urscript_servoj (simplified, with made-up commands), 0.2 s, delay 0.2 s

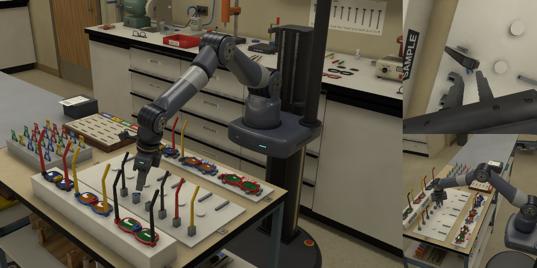R joints -3 64 47 -11 63 62, 705 -6 45, 12 -16 -98, -82 -58 0, 25. Torso joints 540. Base. Camera 1452 892 730, -69 -60 -41, -66 75 1
servoj([-0.0479, 1.1195, 0.8165, -0.1902, 1.0988, 1.0791])
rq_move(197)
set_torso([0.540])
set_base([0.000, 0.000, 0.0000])

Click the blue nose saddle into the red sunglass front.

servoj([-0.0440, 1.1565, 0.8290, -0.2078, 1.0375, 1.0931])
